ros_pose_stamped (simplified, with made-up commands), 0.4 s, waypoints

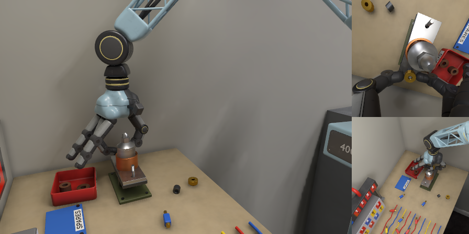R 643 -330 76, 0 1 -100, 91 42 1, 25, tips 0 -26 159, 30 124 157, 0 22 160, -30 125 157. Camera 666 325 368, -25 -92 -29, -97 26 0
pose: {position: {x: 0.6435, y: -0.3304, z: 0.0760}, orientation: {x: -0.536, y: -0.844, z: -0.006, w: 0.001}}
gripper: {position: 0.0252}
thumb: {thumb_x: 0.0000, thumb_y: -0.0263, thumb_z: 0.1585}
index: {index_x: 0.0303, index_y: 0.1243, index_z: 0.1570}
middle: {middle_x: 0.0000, middle_y: 0.0222, middle_z: 0.1604}
ring: {ring_x: -0.0303, ring_y: 0.1249, ring_z: 0.1569}

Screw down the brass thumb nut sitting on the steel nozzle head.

pose: {position: {x: 0.6434, y: -0.3304, z: 0.0760}, orientation: {x: -0.538, y: -0.843, z: -0.002, w: 0.000}}
gripper: {position: 0.0053}
thumb: {thumb_x: 0.0000, thumb_y: -0.0086, thumb_z: 0.1479}
index: {index_x: 0.0303, index_y: 0.1173, index_z: 0.1629}
middle: {middle_x: 0.0000, middle_y: -0.0070, middle_z: 0.1422}
ring: {ring_x: -0.0303, ring_y: 0.1172, ring_z: 0.1635}
